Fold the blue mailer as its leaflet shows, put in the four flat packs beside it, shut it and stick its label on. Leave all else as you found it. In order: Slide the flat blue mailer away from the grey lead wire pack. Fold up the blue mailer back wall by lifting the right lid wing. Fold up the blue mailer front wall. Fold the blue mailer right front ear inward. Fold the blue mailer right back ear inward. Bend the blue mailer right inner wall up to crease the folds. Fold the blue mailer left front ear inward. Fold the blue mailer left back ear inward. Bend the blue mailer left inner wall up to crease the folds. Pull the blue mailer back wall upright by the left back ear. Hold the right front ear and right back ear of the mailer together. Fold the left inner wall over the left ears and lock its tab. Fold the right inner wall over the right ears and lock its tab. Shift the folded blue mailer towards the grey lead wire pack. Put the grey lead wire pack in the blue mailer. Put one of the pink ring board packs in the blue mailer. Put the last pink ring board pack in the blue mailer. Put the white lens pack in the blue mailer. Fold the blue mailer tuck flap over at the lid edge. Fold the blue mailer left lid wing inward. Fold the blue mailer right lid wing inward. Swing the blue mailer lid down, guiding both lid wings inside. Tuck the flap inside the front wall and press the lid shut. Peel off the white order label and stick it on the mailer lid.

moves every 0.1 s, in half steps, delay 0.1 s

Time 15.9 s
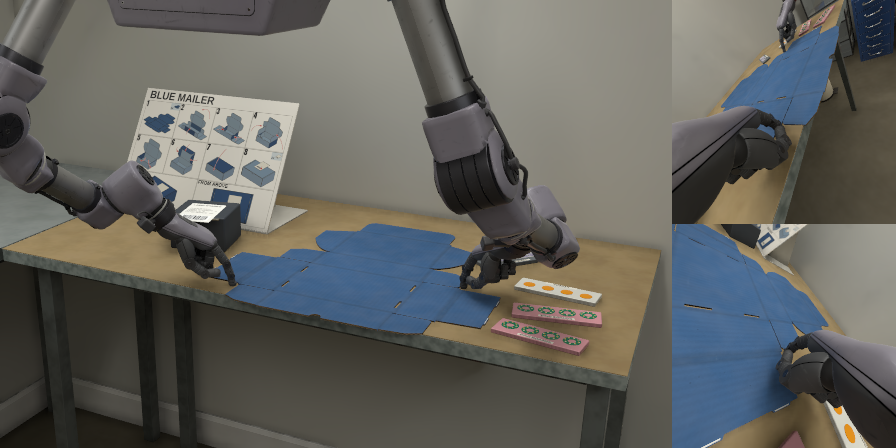C518 R571651602499600502464498593000t533578594i527611621m505540564r489537558l473536555e549570516 L440650612502600500407502464000t532422595i526393623m505459564r489463559l473464555e377561551

R475504475 L482508479i500496498
R468504467i500498501 L471506469
R460506459 L466506462
R459506458i500499500 L464504461
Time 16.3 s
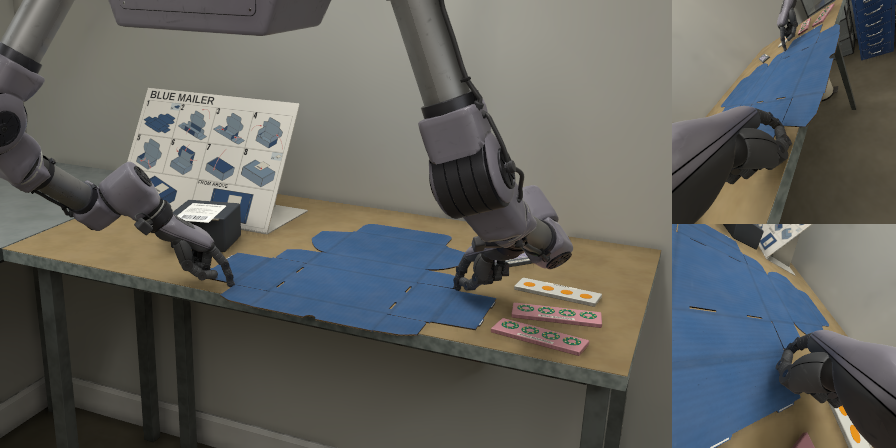C518 R567650599500600501465499594000t533578594i526611621m505540564r489537558l473536555e546570512 L438651610501600501407502464000t532422595i527390621m505459564r489463559l473464555e376560549

R459506458 L464504461
R460506459 L467504460
R463506458 L466504462
R463506458 L468504463i500501501
